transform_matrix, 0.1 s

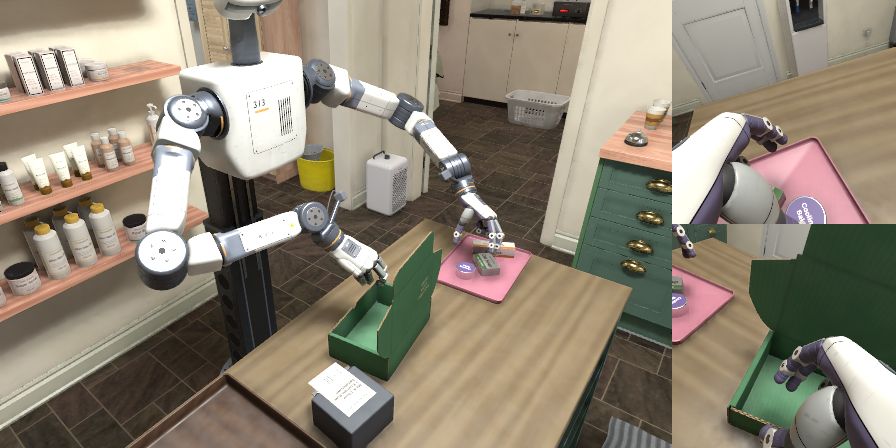R 461 -39 123, -5 37 -93, 99 13 0, 44, tips 15 17 124, 24 76 126, 6 76 125, -10 40 66, -22 39 60. L 593 262 109, 10 -42 -90, -100 -5 -8, 88, tips 15 5 124, 24 -98 125, 6 -98 126, -10 -40 66, -22 -39 60. Base. Camera 1027 -797 820, -57 65 -50, 76 64 -4
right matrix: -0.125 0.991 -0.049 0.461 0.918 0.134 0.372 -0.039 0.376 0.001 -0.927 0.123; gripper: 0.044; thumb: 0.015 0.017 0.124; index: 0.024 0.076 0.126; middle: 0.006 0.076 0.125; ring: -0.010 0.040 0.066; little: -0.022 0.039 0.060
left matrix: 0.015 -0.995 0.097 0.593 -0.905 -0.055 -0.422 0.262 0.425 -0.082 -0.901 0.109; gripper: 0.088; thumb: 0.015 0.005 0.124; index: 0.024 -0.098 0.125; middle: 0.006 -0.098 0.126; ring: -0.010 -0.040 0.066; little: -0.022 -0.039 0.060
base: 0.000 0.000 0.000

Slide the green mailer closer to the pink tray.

right matrix: -0.125 0.991 -0.049 0.456 0.918 0.134 0.372 -0.039 0.375 0.002 -0.927 0.091; gripper: 0.033; thumb: 0.015 0.023 0.124; index: 0.024 0.071 0.126; middle: 0.006 0.072 0.125; little: -0.021 0.039 0.060
left matrix: 0.014 -0.995 0.098 0.593 -0.905 -0.054 -0.422 0.261 0.425 -0.082 -0.901 0.109; gripper: 0.087; thumb: 0.015 0.005 0.125; index: 0.024 -0.098 0.126; little: -0.021 -0.039 0.060
